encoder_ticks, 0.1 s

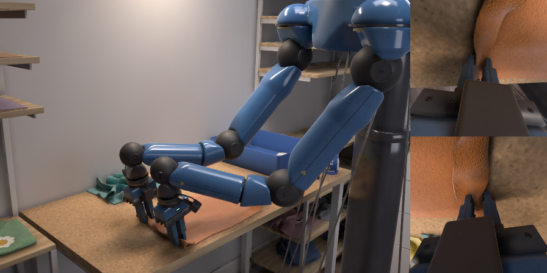R joints -8 33 64 -5 -108 -114, 582 -165 18, -18 -11 -98, 84 51 -21, 20. L joints -23 26 76 11 -108 -33, 507 -8 17, -19 -12 -98, -83 -51 22, 18. Torso joints 617. Base. Camera 702 1081 615, -23 -94 -26, -97 24 1
1959,2421,2776,1993,820,746,20,1787,2340,2907,2172,815,1672,18,617,0,0,2048

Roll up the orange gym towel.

1955,2446,2726,1984,818,749,18,1796,2350,2885,2196,809,1668,16,617,0,0,2048
